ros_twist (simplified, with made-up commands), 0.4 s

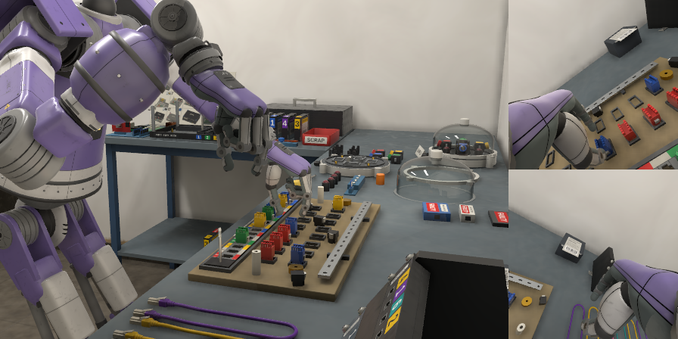R 513 -321 219, 0 0 -100, 96 -26 0, 19, tips 14 23 124, 15 70 126, 7 44 74, -10 40 66. L 505 -27 69, 5 0 -100, -100 0 -5, 19, tips 15 -23 124, 15 -70 126, 6 -44 74, -10 -40 66. Base. Camera 797 -1075 384, -32 92 -21, 94 33 0

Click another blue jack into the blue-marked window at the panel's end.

right_twist: {linear: {x: 0.000, y: 0.000, z: 0.000}, angular: {x: 0.00, y: 0.00, z: 0.00}}
right_gripper: {position: 0.019}
right_thumb: {thumb_x: 0.000, thumb_y: 0.000, thumb_z: 0.000}
right_index: {index_x: 0.000, index_y: 0.000, index_z: 0.000}
right_middle: {middle_x: 0.000, middle_y: 0.000, middle_z: 0.000}
right_ring: {ring_x: 0.000, ring_y: 0.000, ring_z: 0.000}
left_twist: {linear: {x: 0.001, y: 0.002, z: -0.022}, angular: {x: -0.01, y: 0.00, z: -0.01}}
left_gripper: {position: 0.019}
left_thumb: {thumb_x: 0.000, thumb_y: 0.000, thumb_z: 0.000}
left_index: {index_x: 0.000, index_y: 0.000, index_z: 0.000}
left_middle: {middle_x: 0.000, middle_y: 0.000, middle_z: 0.000}
left_ring: {ring_x: 0.000, ring_y: 0.000, ring_z: 0.000}
cmd_vel: {linear: {x: 0.000, y: 0.000}, angular: {z: 0.000}}
